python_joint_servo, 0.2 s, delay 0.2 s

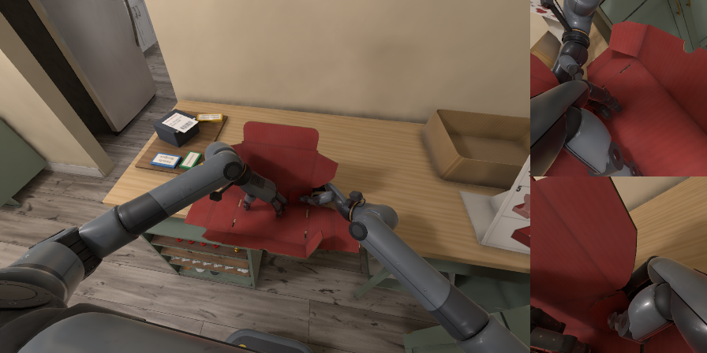R joints 12 39 -40 105 60 -24 59, 540 -16 837, -7 92 -38, 99 1 -17, 3, tips 16 38 122, 24 58 124, 6 57 124, -14 43 56. L joints 21 43 -35 111 71 -70 -43, 480 97 818, 2 -1 -100, -5 100 -1, 82, tips 16 2 124, 28 -94 125, 6 -97 124, -13 -41 59. Torso joints 657. Base. Head 12 50. Camera 123 17 1408, 63 13 -77, 21 -98 0
right.servo_j([0.215, 0.674, -0.705, 1.837, 1.040, -0.419, 1.037])
right.gripper.move(0.003)
right.move_thumb(0.016, 0.038, 0.122)
right.move_index(0.024, 0.058, 0.124)
right.move_middle(0.006, 0.057, 0.124)
right.move_ring(-0.014, 0.043, 0.056)
left.servo_j([0.362, 0.747, -0.611, 1.944, 1.248, -1.219, -0.756])
left.gripper.move(0.082)
left.move_thumb(0.016, 0.002, 0.124)
left.move_index(0.028, -0.094, 0.125)
left.move_middle(0.006, -0.097, 0.124)
left.move_ring(-0.013, -0.041, 0.059)
torso.move(0.657)
base.move(0.000, 0.000, 0.000)
head.move(0.207, 0.873)

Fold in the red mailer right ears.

right.servo_j([0.239, 0.714, -0.696, 1.844, 1.092, -0.482, 1.061])
right.gripper.move(0.006)
right.move_thumb(0.016, 0.036, 0.122)
right.move_index(0.024, 0.060, 0.124)
right.move_middle(0.006, 0.058, 0.123)
right.move_ring(-0.013, 0.042, 0.056)
left.servo_j([0.363, 0.744, -0.624, 1.926, 1.237, -1.220, -0.759])
left.gripper.move(0.066)
left.move_thumb(0.017, -0.001, 0.124)
left.move_index(0.028, -0.093, 0.125)
left.move_middle(0.006, -0.093, 0.125)
left.move_ring(-0.013, -0.042, 0.058)
